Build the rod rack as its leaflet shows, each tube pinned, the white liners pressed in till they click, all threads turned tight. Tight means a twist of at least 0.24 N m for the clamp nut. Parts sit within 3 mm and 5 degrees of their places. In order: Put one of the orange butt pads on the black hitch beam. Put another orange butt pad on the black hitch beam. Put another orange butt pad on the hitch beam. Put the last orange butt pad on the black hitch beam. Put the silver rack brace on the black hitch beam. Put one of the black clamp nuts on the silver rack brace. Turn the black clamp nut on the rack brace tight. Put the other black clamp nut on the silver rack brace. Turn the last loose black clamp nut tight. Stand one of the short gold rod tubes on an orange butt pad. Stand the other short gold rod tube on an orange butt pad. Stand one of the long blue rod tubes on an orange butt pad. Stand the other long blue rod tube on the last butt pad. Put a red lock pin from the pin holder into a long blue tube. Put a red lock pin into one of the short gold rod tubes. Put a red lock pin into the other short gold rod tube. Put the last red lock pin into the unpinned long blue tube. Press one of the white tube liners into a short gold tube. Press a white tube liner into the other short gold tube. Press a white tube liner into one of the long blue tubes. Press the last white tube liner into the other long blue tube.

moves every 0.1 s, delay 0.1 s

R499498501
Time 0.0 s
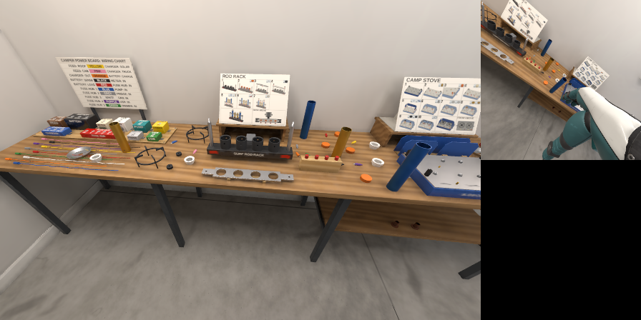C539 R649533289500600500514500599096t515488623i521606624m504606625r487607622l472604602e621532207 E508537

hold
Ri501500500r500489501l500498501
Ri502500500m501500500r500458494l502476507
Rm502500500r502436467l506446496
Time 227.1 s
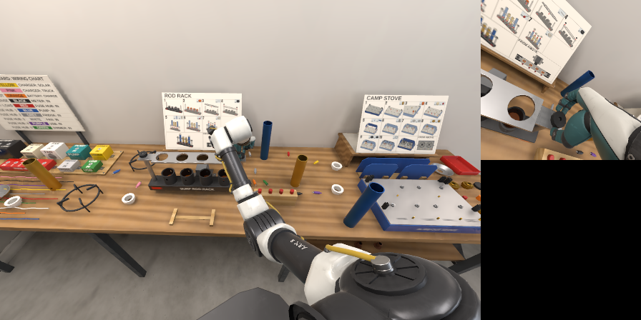C542 R501628401500600500509500600034t515522624i524571625m506572626r490542557l478541552e517616309 E472542

R499498499500443501500r500499506l500499503
R500499498500443501500
R500498498500443501500r500501503l500500502
R500498498499443500500r500500502
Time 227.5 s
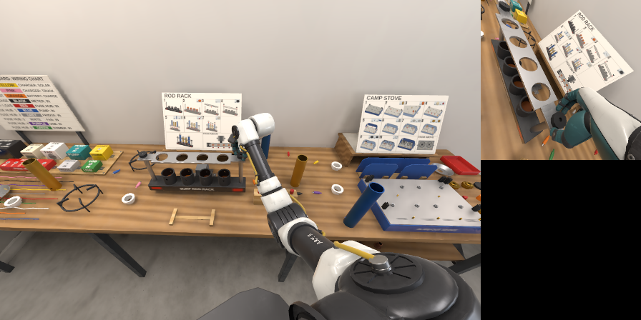C542 R500628401501600500446500584034t515522624i524571625m506572626r490540563l478540556e532615313 E472542

R500498499499443500500r500500502
R500498499499447501500l500500502
R500497499500465502500r500500501
hold
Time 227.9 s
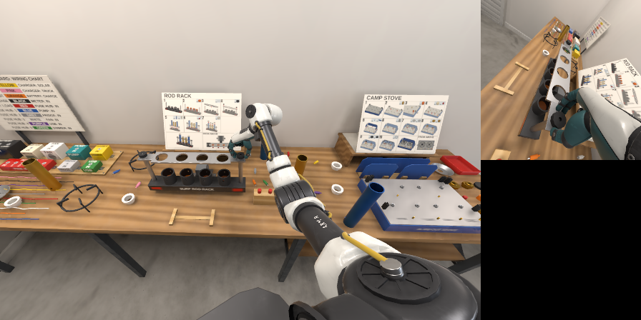C542 R500629401501600500402500518035t515522624i524571625m506572626r490540565l478540558e536603323 E472542

Rl501499501
Rt499500500
R500498498
hold
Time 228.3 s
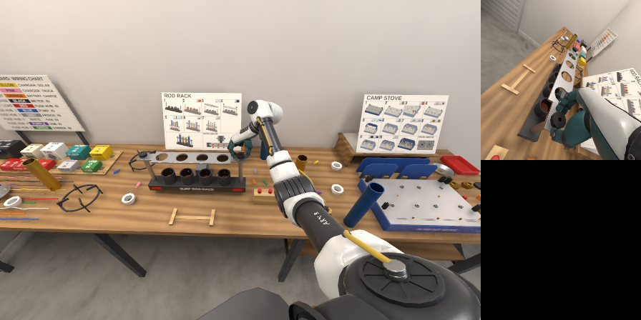C542 R500628401499600501401499512035t515522624i524571625m506572626r490540566l479539560e536600326 E472542

hold
R499499499
hold
R500499498
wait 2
Rt500501500i500499500m500498500
R499498499500501499500t500505500i500496500m500494500
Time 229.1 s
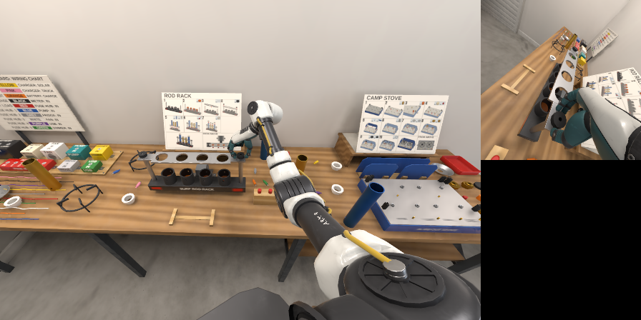C542 R500629401499600500401499512035t515522624i524571625m506572626r490540566l479539560e536600325 E472542

R499498499500502499500
R499498498500504500500t500505500i500495500m500494500
R499498498500509500500t500500499i500495500m500499499
R500498498500526500500t501505499i500499500m500497499
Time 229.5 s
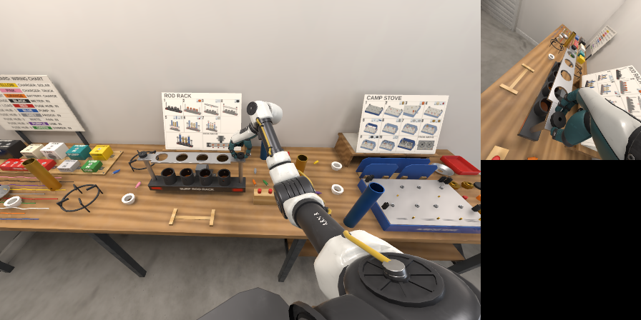C542 R500629401500600500401500516029t515524625i524567625m506567626r490540566l479539560e536601325 E472542

R500499498500543500500t501510498i499498499m500495498r500500498l500500498
R500498498500554500500t502514497i499497498m500494498r500500497
R499498498500557500500t502514497i499494498l501500497
R499498498500557500500m499493498r500500497
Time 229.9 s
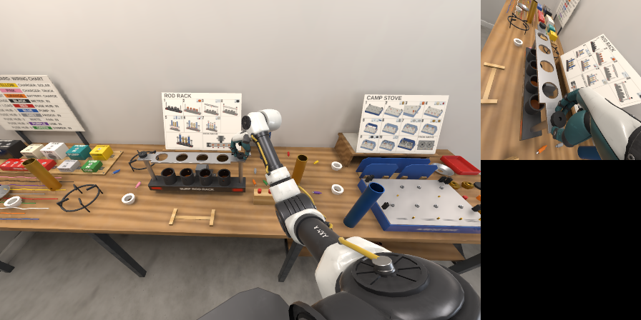C542 R501629401500600499425500566027t514526624i524568625m507567626r490540564l479539558e537610318 E472542

R498498498500557500500r500500497l501501497
R499498499500558500500
R499498499500558499500r500500497l500500498
R499498499500557499500l500500498
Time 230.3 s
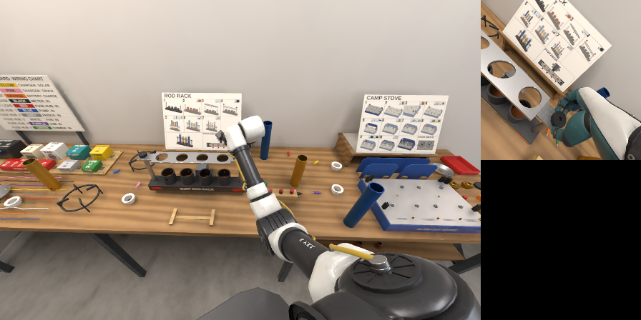C542 R501629401498600499492500600026t514526624i524567625m506567626r491540561l479540555e525617310 E472542

R499498499500557499500r499500497l500500498
R499498499500557499500
R499498499499557499500r499501498l500501498
R499498499499555499500
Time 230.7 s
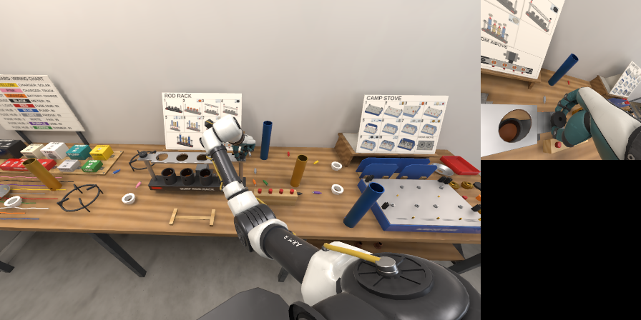C542 R501629402499600500563501578026t514525624i524567625m506566626r490540558l479540553e510612310 E472542

R499498499499551499500
R499497498500537499500t503513497r500502499l500501499
R499497498500519499500
hold
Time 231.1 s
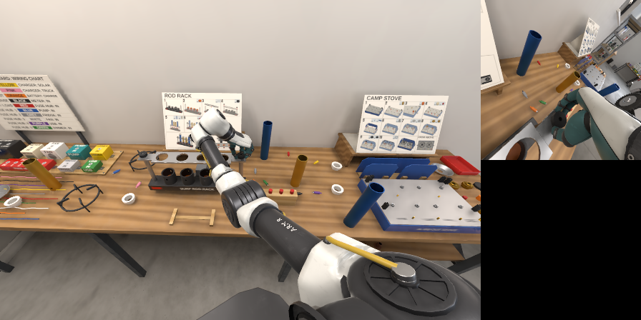C542 R501629401500600501595500530026t514526624i524567625m506567626r490542556l478541551e503597318 E472542

hold
R500497498499496501500t503512498
R499497499499489500500t501505499i499498499m500497499
R499498499500473500500t499499500i500501500m500501500
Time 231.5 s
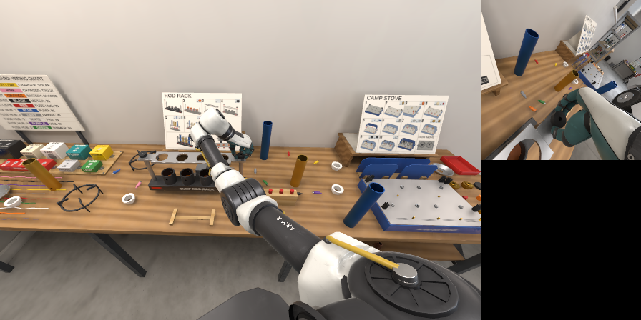C542 R501629401499600500595501531027t515525624i524567625m506567626r490542556l478542551e502596319 E472542

R499498499501458500500t499498500i500503500m500503500
R500498498501447500500t499496500i500503500m500503500
R500498498500444500500
R500499498500443500500i500501500m500501500
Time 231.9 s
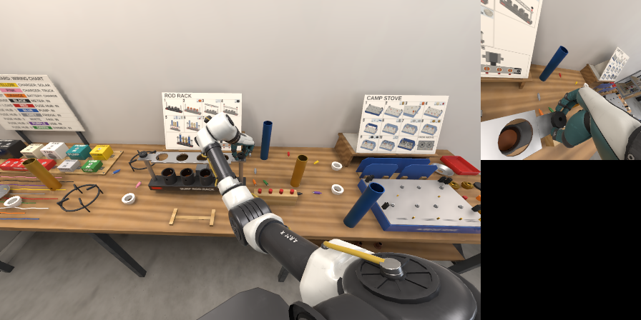C542 R501628402499600500564500577033t514522625i524570625m505570626r490542556l478542551e507608312 E472542

R500499499500443500500t501500500m500502500r500500503l500499504
R500499499501442500500m501502500r500499504l500499503
R500498499501442500500r500498507l501498506
R499498498500442500500i500501501r500499504l500499503
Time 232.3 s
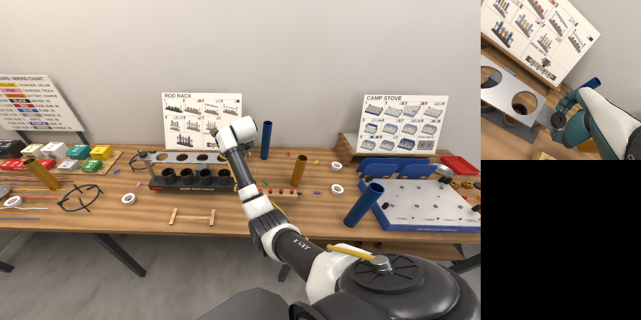C542 R501629402500600500494500600035t515522625i524571625m506572626r490542559l478541554e520616309 E472542

R499498498500443500500r500500504l500500503
R499498498500443500500m500499499r500500502l500500502
R500498498500443501500r500500502
R500498498499442500500r500500502
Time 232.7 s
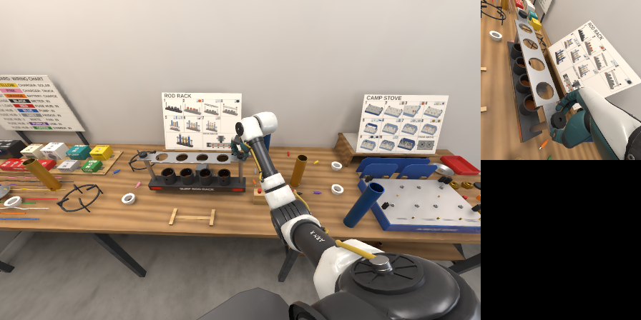C542 R500629401501600501427500568035t515522625i524572626m506572625r490541564l478540558e534613315 E472542

R500498499499445501500r500500502l501500501
R500497499499462501500
R500497498500482501500r500499501
hold
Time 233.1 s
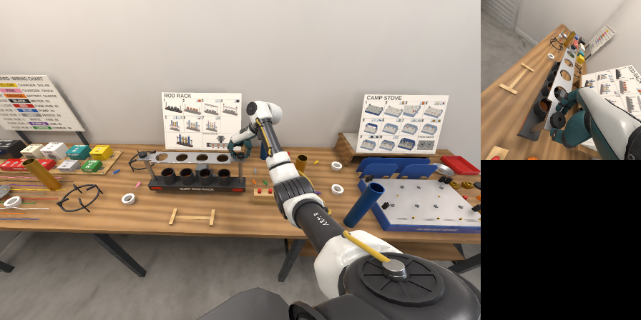C542 R500629401500600500401500513035t515522625i524572626m506571625r490541566l479540559e536601325 E472542

R500498497500500500500
hold
Rt500506500i500493500m500496501
R499499499500502500500
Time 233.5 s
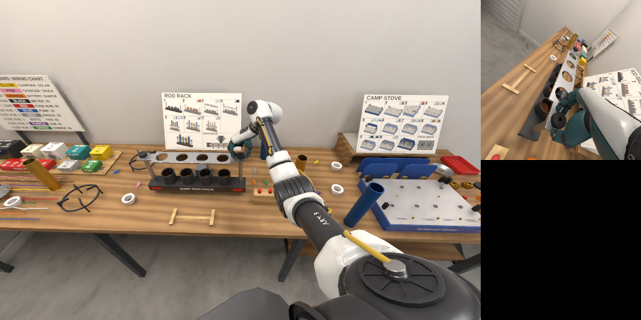C542 R500628401500600501401500512035t515522625i524572626m506571625r490540566l479540559e536600326 E472542

R500499499500503500500i500492499m500495500
R500498499500505500500t500500499i499497499m500494499
R500498499500515500500t500503499i499496499m500498499
R500499499500534500500t501509498i499494499m500497499r500500499
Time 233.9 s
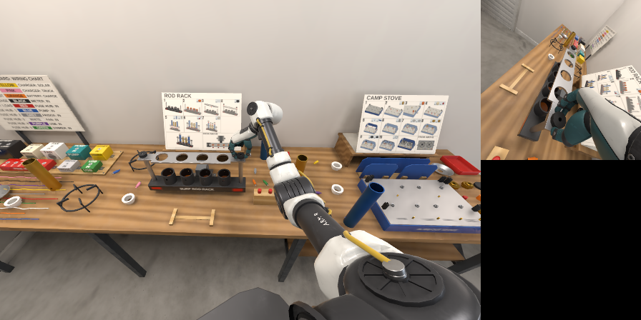C542 R500628401500600500401500517029t515523625i524567626m506567626r490540566l479540559e536601325 E472542

R500499498500549500500t502515497i499492498m500496498r500500497l500500497
R500498497500556500500t502517497i499491498m500494498
R499498498500557500500t503515497r500500497
R499498498500557500500r500500497l501501498
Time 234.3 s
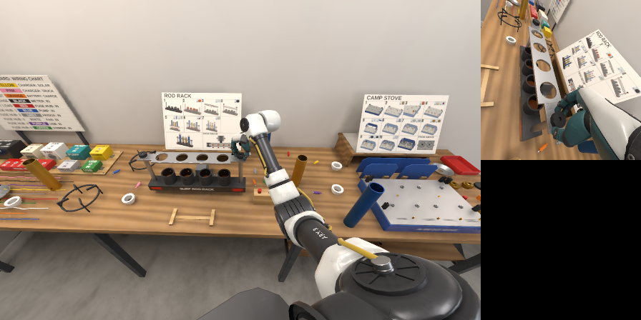C542 R501629401500600500430500572027t513525624i525567626m507567626r490540564l479540556e537611317 E472542

R498498498500558500500i498490497r500500497l501501498
R499498498500558499500
R498498498500558499500r500500497l500500498
R499498498500558499500
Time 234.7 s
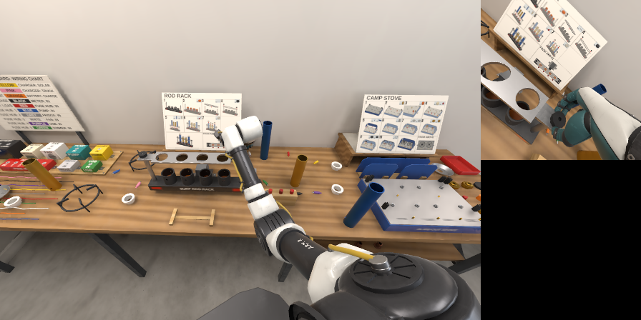C542 R501629401499600500499500600027t514525625i525566626m507567625r490540561l479541554e523617309 E472542

R499498498500557499500t504514497r500501497l500500498
R498498498500557499500
R498498499499556499500
R498498499499554500500r500501499l500501499
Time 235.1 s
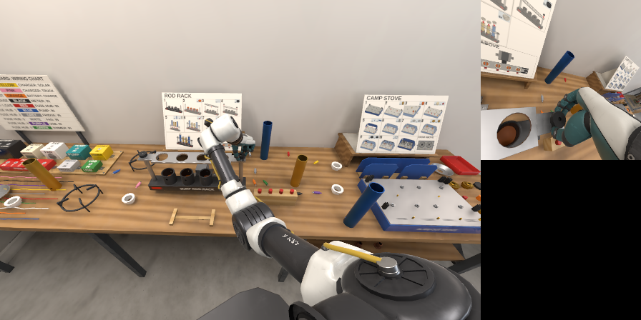C542 R501629401499600500561500579027t514525625i525566626m507567625r490540558l479541552e509610311 E472542

R499498499500547500500
R499498498500530499500
Rt505515497r499501499
hold
